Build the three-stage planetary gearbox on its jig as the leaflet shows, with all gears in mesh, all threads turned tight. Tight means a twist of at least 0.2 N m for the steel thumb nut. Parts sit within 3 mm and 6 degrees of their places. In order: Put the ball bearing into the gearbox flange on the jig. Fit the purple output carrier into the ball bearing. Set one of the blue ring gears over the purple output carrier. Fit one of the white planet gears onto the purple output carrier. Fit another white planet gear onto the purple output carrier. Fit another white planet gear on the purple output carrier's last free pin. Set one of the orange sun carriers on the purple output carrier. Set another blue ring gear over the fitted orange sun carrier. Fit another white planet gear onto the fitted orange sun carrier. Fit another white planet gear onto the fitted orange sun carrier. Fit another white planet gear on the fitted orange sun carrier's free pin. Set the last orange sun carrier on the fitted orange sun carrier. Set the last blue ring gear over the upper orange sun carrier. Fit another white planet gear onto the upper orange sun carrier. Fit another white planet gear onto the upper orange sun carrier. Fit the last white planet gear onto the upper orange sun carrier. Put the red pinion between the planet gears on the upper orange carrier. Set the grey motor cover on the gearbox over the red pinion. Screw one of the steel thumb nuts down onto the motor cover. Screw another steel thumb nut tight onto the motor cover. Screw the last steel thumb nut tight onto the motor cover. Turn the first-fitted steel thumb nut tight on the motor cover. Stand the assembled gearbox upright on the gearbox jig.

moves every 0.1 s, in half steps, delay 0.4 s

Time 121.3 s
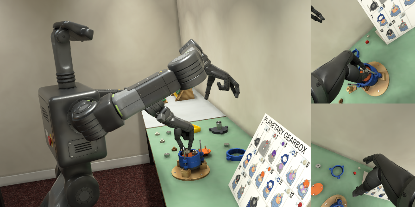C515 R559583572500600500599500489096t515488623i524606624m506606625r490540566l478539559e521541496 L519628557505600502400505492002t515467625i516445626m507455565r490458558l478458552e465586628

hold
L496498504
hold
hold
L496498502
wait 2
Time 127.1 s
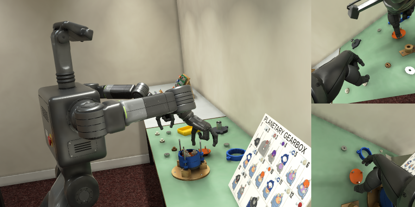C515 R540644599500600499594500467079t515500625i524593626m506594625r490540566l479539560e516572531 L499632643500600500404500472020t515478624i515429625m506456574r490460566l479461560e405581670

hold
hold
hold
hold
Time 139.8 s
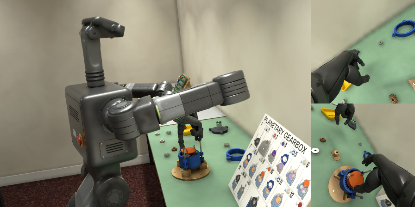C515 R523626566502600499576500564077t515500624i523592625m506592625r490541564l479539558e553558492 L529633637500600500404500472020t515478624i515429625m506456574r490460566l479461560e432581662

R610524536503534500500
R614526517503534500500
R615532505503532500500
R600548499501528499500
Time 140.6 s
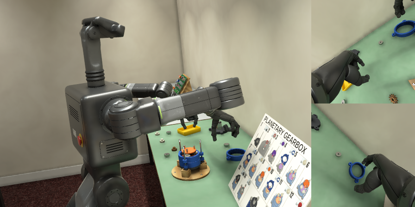C515 R565633586499600500597501526077t515501624i523592625m506593625r490541566l478539559e552565503 L529633637500600500404500472020t515478624i515429625m506456574r490460566l479461560e432581662

R500520497
hold
hold
hold
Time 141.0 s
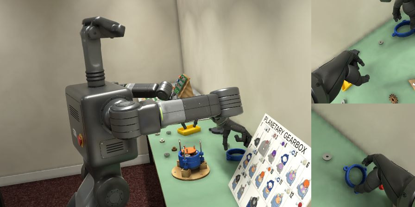C515 R574646586499600500599501516077t515501624i523592625m506593625r490541566l478539559e551573505 L529633637500600500404500472020t515478624i515429625m506456574r490460566l479461560e432581662

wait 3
Rt500496500i500505500m500505500
Rt500490500i500510500m500510500
R500498497t500488499m500513500
Ri500505500
Ri500504499
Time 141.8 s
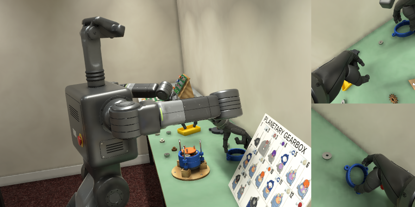C515 R574648586500600500599500515077t515501624i523592625m506593625r490541566l478539559e551574506 L529633637500600500404500472020t515478624i515429625m506456574r490460566l479461560e432581662

hold
hold
hold
R497512497500502500500t500504501i500491501m500495500
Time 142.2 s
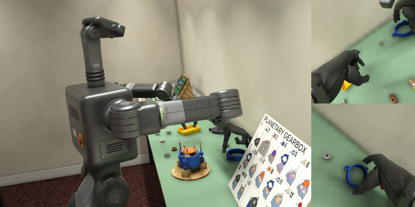C515 R574648586500600500599500515096t515490624i523602625m506604625r490541566l478539559e551574506 L529633637500600500404500472020t515478624i515429625m506456574r490460566l479461560e432581662

R497526497
R497526497t500506501i500492501m500495500
R499514499t500506500i500494500m500495500
Rt500505500i500494500m500495500
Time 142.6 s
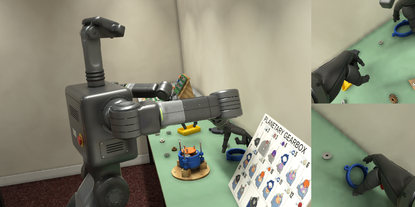C515 R574648586500600500599500515096t515488623i524605624m506606625r490541566l478539559e551574506 L529633637500600500404500472020t515478624i515429625m506456574r490460566l479461560e432581662

R499500499t500501500i500499500m500495500
Rm500495500
Rt501500500m500495500
R500498497m500495500
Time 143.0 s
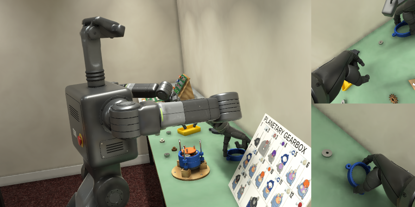C515 R573652586500600500599500515087t515495624i523595625m506599625r490541566l478539559e550577507 L529633637500600500404500472020t515478624i515429625m506456574r490460566l479461560e432581662

Rt500506501i500497500m500499500
R500494497t500514502i500494501m500497500r500500498l501500498
R500490497t500521502i500491501m500494500r500500497
R500484497t500520502i499490501m500491500l501500497
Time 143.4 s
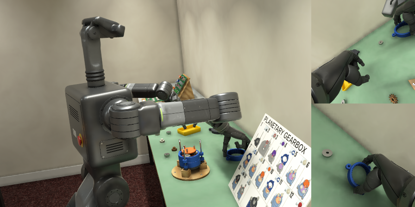C515 R573653586500600500599500515086t515494624i524595625m506594625r490541566l478539559e550577507 L529633637500600500404500472020t515478624i515429625m506456574r490460566l479461560e432581662

R499480499i499489501m500490500r500500497
R499484499r500500497l501500498
Rl500500498
Rr500500497l500500498
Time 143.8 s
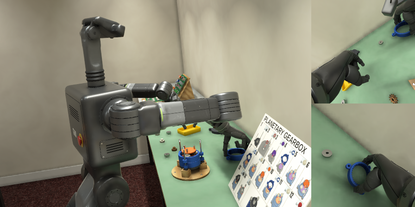C515 R573652586500600500599500515082t515497624i524594625m506594625r490541563l479539558e550577507 L529633637500600500404500472020t515478624i515429625m506456574r490460566l479461560e432581662

hold
Rr500501497l500501498
R500486497500498500500 L492498506500502500500
R500470497500496500500 L479498519500506500500
R496444496500494500500r500501498l500501498 L464500538501512499500
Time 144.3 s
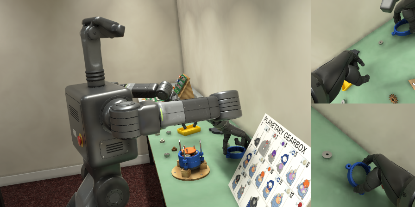C515 R573650586500600500599500515082t515497624i524594625m506594625r490540561l479540555e551575506 L529633637500600500404500472020t515478624i515429625m506456574r490460566l479461560e432581662

R491422495500490500500 L449502556500520497500
R474408486500484500500 L435506573500530497500
R444408474500480500500r499502499 L424506585500538497500
R421418463500476500500 L423506586500544497500
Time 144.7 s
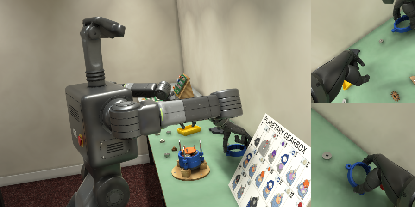C515 R573646586500600500599500516082t515497624i524594625m506594625r490541557l479541553e551574506 L526633640500600500403500475020t515478624i515429625m506456574r490460566l479461560e430581662

R410428458500474500500 L421506588500548497500
R404438455500474500500e502454455 L424508588500548497500
R399444453500472503500e498458462 L423510589501548496500
R396450453500472503500e495458468 L423516586501546496500
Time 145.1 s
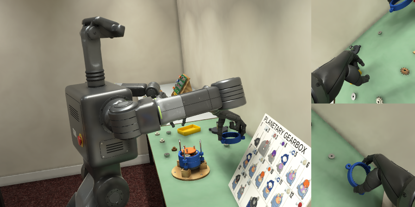C515 R568631584500600500597500526082t515497624i524594625m506594625r490542556l478541551e552564500 L515634653501600500400501493020t515478624i515429625m506456574r490460566l479461560e413578662

R390456450499472501500e495462473 L427522582500542497500
R392468451500476500500 L441528568500534497500
R397488451499480501500 L457538548500524497500
R414512459500484503500 L475538526501514499500
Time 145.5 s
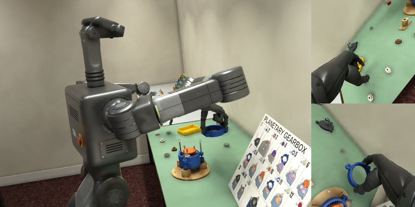C515 R546617574500600501589500545082t515497624i524594625m506594625r490543556l478541551e553555490 L497637674503600499404503529020t515478624i515429625m506456574r490460566l479461560e402576660

R447532474500488503500 L490526510
R476540488 L499512499501502501500
R491530495
R497514497
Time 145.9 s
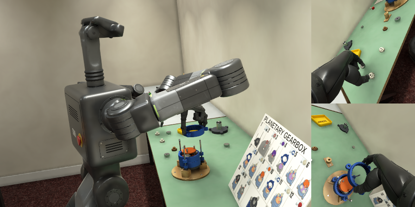C515 R528612566501600501582499558082t515497624i524594625m506594625r490543556l478541551e552549487 L487643686505600497412506547020t515478624i515429625m506456574r490460566l479461560e403577660

hold
L499496499
hold
hold
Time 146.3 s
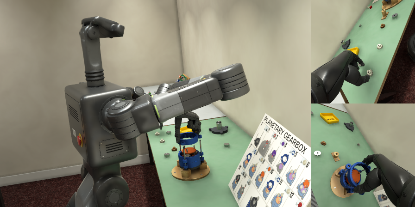C515 R520619563499600501579500562082t515497624i524594625m506594625r490543556l478541551e552552489 L486647687505600498413505549020t515478624i515429625m506456574r490460566l479461560e404579660

R500500497
R500504497499500499500
R500508497
R499510499
R500512497
R500514497
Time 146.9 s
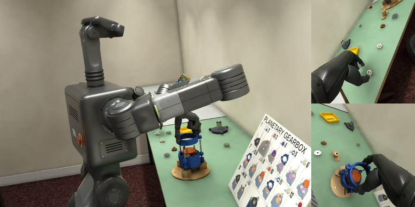C515 R520619563499600500579500562082t515497624i524594625m506594625r490543556l478541551e552553489 L486647687505600498413505549020t515478624i515429625m506456574r490460566l479461560e404579660

R500526497
R500534497
R500538497
R501534499
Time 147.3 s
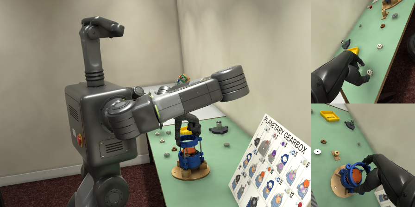C515 R520621563500600500579500562082t514497624i524594625m506594625r490543556l478541551e553554490 L486647688505600498413505549020t515478624i515429625m506456574r490460566l479461560e404579660

R501524499
R500512497
hold
hold
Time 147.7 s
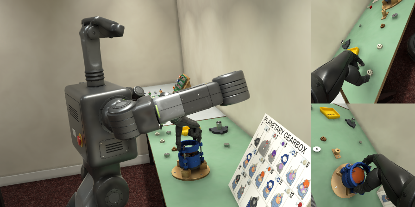C515 R520628563500600500579500562082t514497624i524594625m506594625r490543556l478541551e553559491 L486647687505600498413505549020t515478624i515429625m506456574r490460566l479461560e404579660

R499498499
hold
hold
Rt500509501i499495500m500495500 L499512499t500495500i500505500
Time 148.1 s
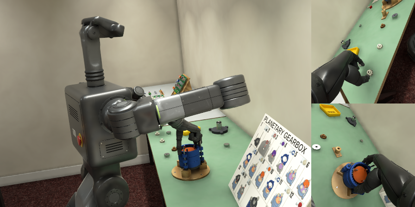C515 R520631563500600500579500562082t514497624i524594625m506594625r490543556l478541551e554561492 L486647687505600498413505549020t515478624i515429625m506456574r490460566l479461560e404579660

R500496497t499500500i500499500m500499500 L496524499
Rt500499500i500501500m500501500 L497528497t500495500i500505500
Rt500499500i500502500m500502500 L499520499500500500500t499496500i500505500
Rt500499500i500502500m500503500 L500512497t499496500i500505500
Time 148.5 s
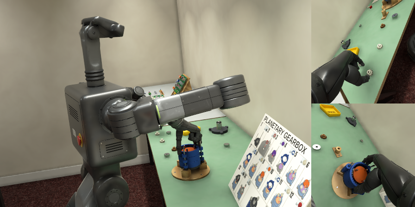C515 R520631563500600500579500562082t514497624i524594625m506594625r490543556l478541551e553561492 L486647688505600498413505549020t515478624i515429625m506456574r490460566l479461560e404579660

R500496497t500498500i500503500m500503500 L499506499t499496500i500505500
R500488497t501494499i500506500m500510500r500498504l500500502 Lt500496500i500506500
R501474499i500506500l500499503 Lt500496500i500506500
R507454498500508500500i500505499r500498507l501498506 Lt500501500i501506500
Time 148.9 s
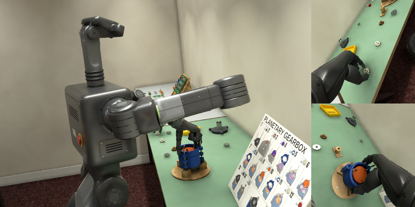C515 R520631563500600500579500562087t514494624i524596625m506596625r490543556l478541551e553561492 L485652688505600498413505549011t515472624i515435626m506456574r490460566l479461560e406580660

R518438498500516500500i500504499r500500504 L500498497t500499499i500503499
R551436496500526500500r500500504l500500503 Lt501494498i501506497m500500498r500500499l500500499
R585450495500536500500l500500502 Lt501491498i501507497m500500497r500500497l500500497
R606476494500544500500r500500502
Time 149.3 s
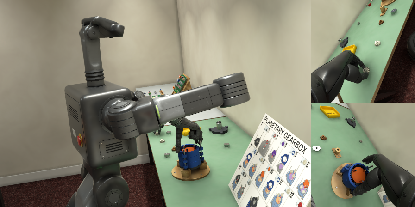C515 R521628563500600500579500562096t515489623i524603625m506605626r490541559l478541553e553559491 L485653688505600498413505549004t515468625i516441626m506456575r490460566l479461560e406581660

R612502493500546500500r500500502 Lm500500497r500500497
R609522494500548500500l501500501e503510494 L500494497t500494499m500500497r500500497l501499498
R607530495501550499500r500499501l501500501e502518507 L499490499m500500497l501499498
R605532495500550497500r500499501 L500482500m500500497r500500497l501499498
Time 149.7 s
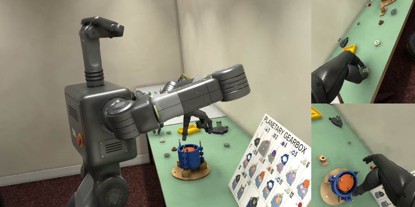C515 R533617563500600500590500544096t515488623i524606624m506606625r490541564l478540558e553553487 L485653688505600498413505549003t515467624i516443625m506456573r490460564l479461558e406581660

R605534495500550497500 L499480499t501494498m500500497l500500498
R607534495501548499500 L500484497
R607534495501544499500 Lm500500497r500499498l500500498
R597532494500536500500
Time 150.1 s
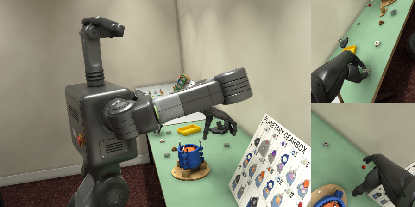C515 R555621562499600500599501511096t515488623i524606624m506606625r490541566l479539559e553555484 L485652688504600498413505549003t515467624i516443625m506456569r490460561l479460555e406580660

R582528496499528499500
R559520496500518497500
R540512496501510499500 Lm500500499r500499499l500499499
R520504497501504499500
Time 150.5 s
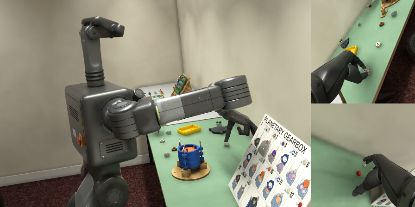C515 R574628561500600500598500482096t515488623i524606624m506606625r490540566l479539559e554561488 L485650688504600498413505549003t515467624i516443625m506455567r490460559l479460554e405580660

hold
hold
hold
Ri499500500m500499500
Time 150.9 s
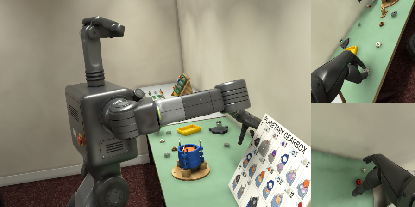C515 R588633560500600500595500468096t515488623i524606624m506606625r490540566l479539559e554565492 L485650688505600498413505549003t515467624i516443625m506455565r490458557l478459552e405580660

Ri497500500m499485500
Ri494500500m499456487
Ri493499500m500443463
Ri494499500m501458454
Ri497500500m501481467
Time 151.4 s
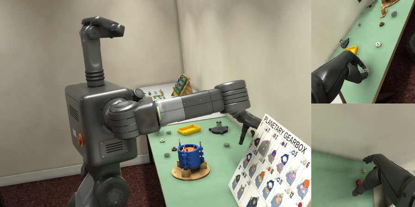C515 R588633561500600500595500468096t515488623i523606624m506605625r490540566l479539559e554565492 L485650688505600498413505549003t515467624i516443625m506455564r490458557l478459552e405580660

hold
Rm500498493
hold
R503500491501506499500t500505501i500495501 L501494487
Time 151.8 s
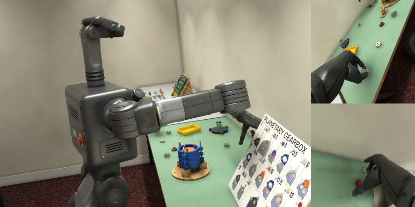C515 R588633561500600500595500468073t515488623i516605624m506546586r490540566l479539559e554565492 L485650688505600498413505549003t515467624i516443625m506455564r490458557l478459552e405580660

R510502481504514498500t500510501i500489501 L506488470
R515506470506526497500t500511501i500488501 L513480446500502500500
R519506463507538496500t500513500i500491499 L520472422
R522508460507550493500t500512500i500491499 L525464402500502500500
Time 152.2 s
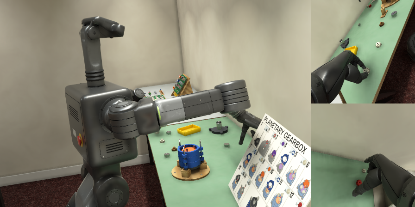C515 R588633561500600500595500468071t515488623i515605624m506543576r490540566l479539559e554565492 L485650688505600498413505549003t515467624i516443625m506455564r490458557l478459552e405580660

R522508457507558490500t500512500i500489500 L530460385501502499500
R522512457508562489500t500513500i500487500 L531458375501504499500
R523516459507564487500t500511500i500487500 L531458372
R520522461504562487500t500510500i500490500 L531458372500504500500
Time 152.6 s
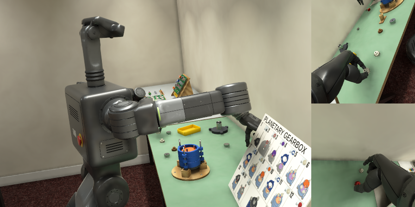C515 R592634555503600503586499449049t515503624i516590625m506543575r490540566l479539559e554566491 L488646676504600498413505550003t515467624i516443625m506455564r490458557l478459552e401578659

R518530467504560487500t500507500i500495500 L533458371e519498507
R512534476503552489500t500502500i500497500 L533458373499504499500e530500509
R507536484500538492500t500499500i499500500 L533456373499504499500
R503532491500524494500t500503499i500495499m500500499r500500499 L531458372500504500500
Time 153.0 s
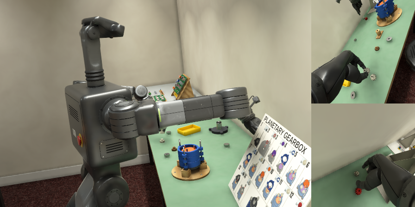C515 R597637547513599505556497417027t515517624i516575625m506543575r490540566l479539559e554570492 L495638651505600499415505552003t515467624i516443625m506455564r490458557l478459552e398575659

R501520496t500502500i500499500r501500500 L531458372501504499500
R500510497t500504500i500497500r500500499 L531458372501504499500
Rt500500501i500501500r500500501 L533456371500504500500
L533458373500504500500e622502500
